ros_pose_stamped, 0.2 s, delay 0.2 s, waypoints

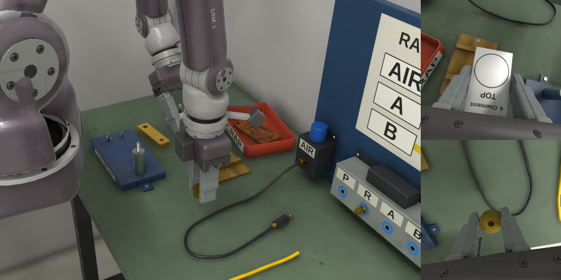R 347 -64 872, 0 1 -100, 2 -100 -1, 30. L 417 142 874, 11 -62 -77, -99 -17 -1, 56. Base. Camera 44 -676 1424, 38 74 -55, 90 -44 3
right_pose: {position: {x: 0.3467, y: -0.0636, z: 0.8721}, orientation: {x: -1.000, y: -0.012, z: 0.001, w: 0.003}}
right_gripper: {position: 0.0303}
left_pose: {position: {x: 0.4168, y: 0.1420, z: 0.8739}, orientation: {x: 0.720, y: -0.608, z: 0.259, w: 0.214}}
left_gripper: {position: 0.0562}
base: {forward: 0.0000, left: 0.0000, turn_left: 0.000}

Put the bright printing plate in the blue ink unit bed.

right_pose: {position: {x: 0.3467, y: -0.0632, z: 0.8724}, orientation: {x: -1.000, y: -0.012, z: 0.000, w: 0.003}}
right_gripper: {position: 0.0000}
left_pose: {position: {x: 0.3285, y: 0.1836, z: 0.8869}, orientation: {x: 0.701, y: -0.630, z: 0.249, w: 0.223}}
left_gripper: {position: 0.0461}
base: {forward: 0.0001, left: 0.0002, turn_left: 0.000}
